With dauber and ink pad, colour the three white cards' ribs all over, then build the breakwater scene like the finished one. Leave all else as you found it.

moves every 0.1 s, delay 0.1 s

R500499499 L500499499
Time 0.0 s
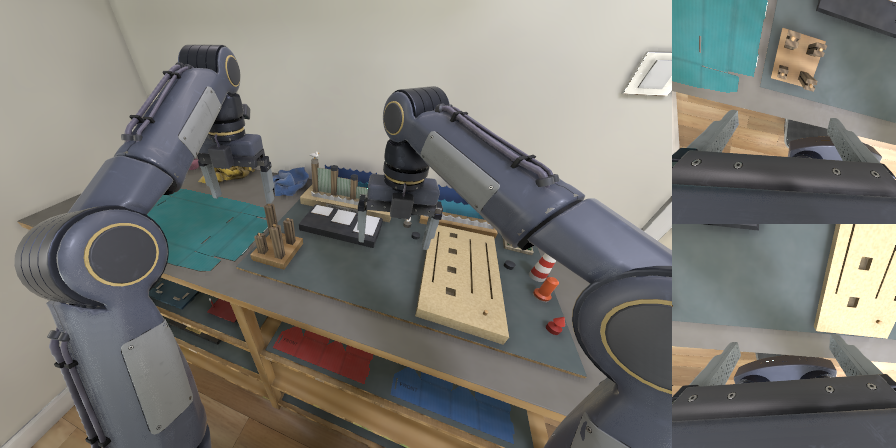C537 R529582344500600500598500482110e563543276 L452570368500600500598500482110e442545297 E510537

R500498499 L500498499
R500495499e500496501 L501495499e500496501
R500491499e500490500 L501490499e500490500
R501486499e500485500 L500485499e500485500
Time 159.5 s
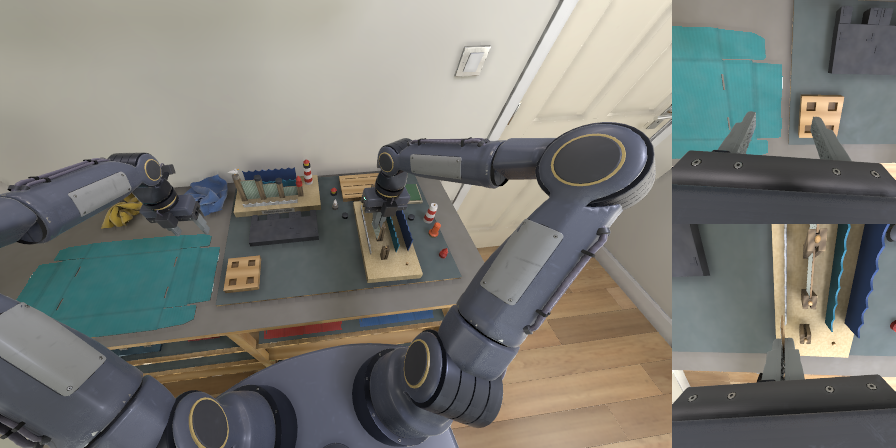C552 R533646362494600497599506516002e579550309 L401642355502600505600497507067e399555278 E487552

R510515500 L494499499
R502512499
R500505499
hold
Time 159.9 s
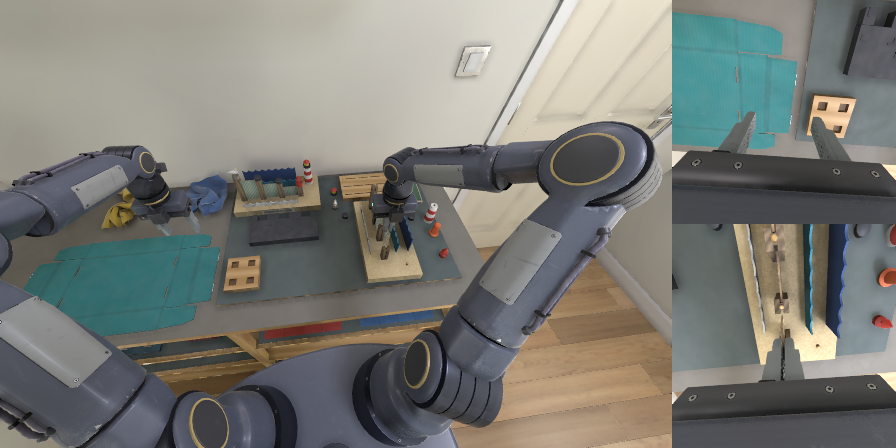C552 R539651363500600501600499510002e579550309 L396642355501600500599499512067e399557281 E487552

hold
R500500500
R500502501500501500500
R500503501
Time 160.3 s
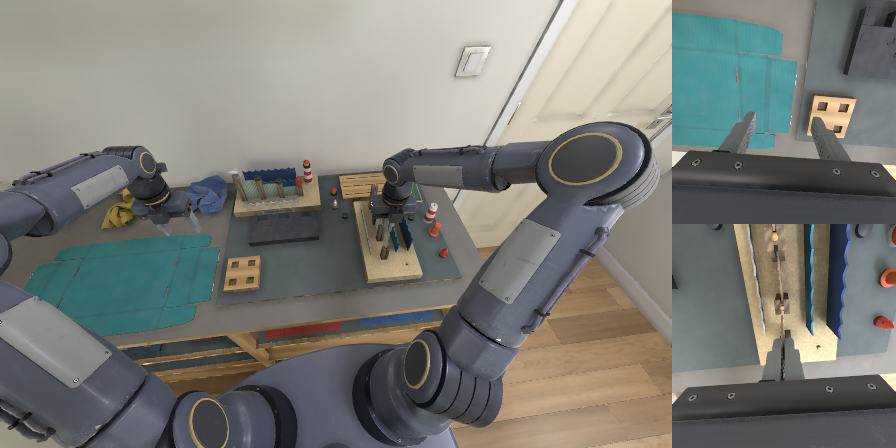C552 R539651363500600501600500510002e579551310 L397642355500600500599500512067e399557281 E487552

R500504501
R500504500
R500505499
R500505499
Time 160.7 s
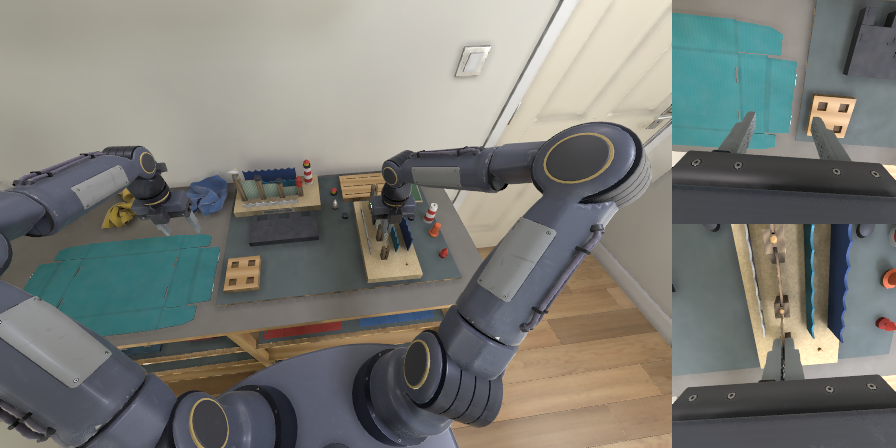C552 R539653364500600501600500509002e578552311 L397642355500600500599500512067e399557281 E487552

R501505500
R501504500
R500504500
R500505499
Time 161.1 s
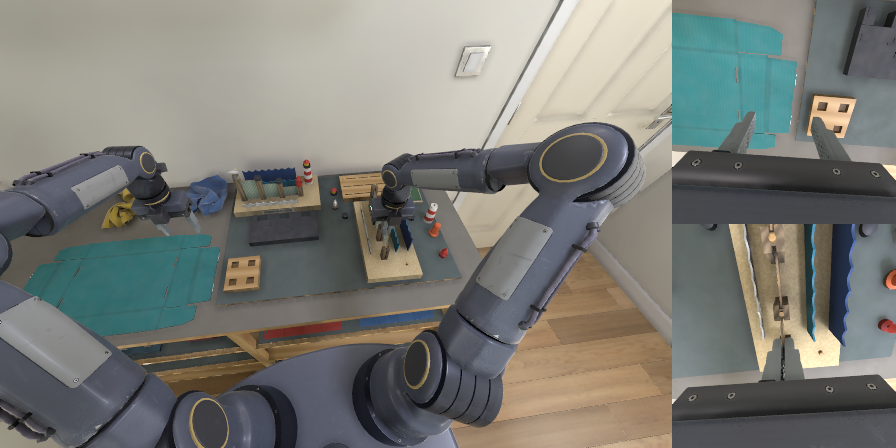C552 R539656364500600501600500509002e578552312 L397642355500600500599500512067e399557281 E487552

R500505499
R500505499
R500504499
R500503499
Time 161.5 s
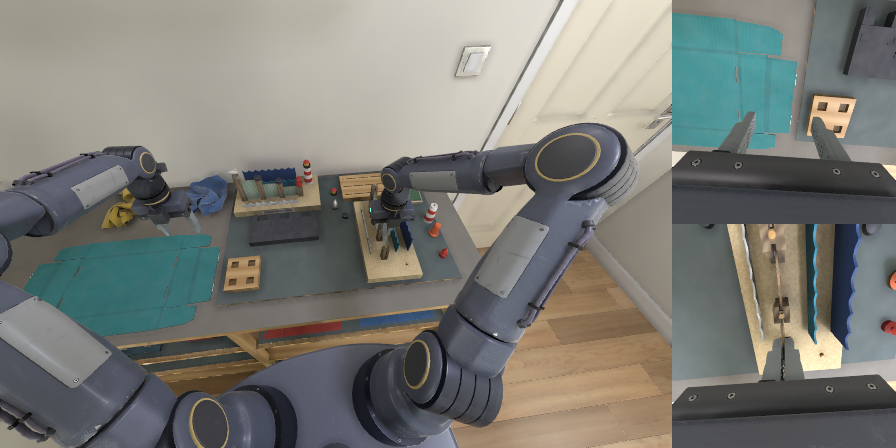C552 R539658364500600500600500509002e578553314 L397642355500600500599500512067e399557281 E487552

hold
hold
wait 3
R501500500
hold
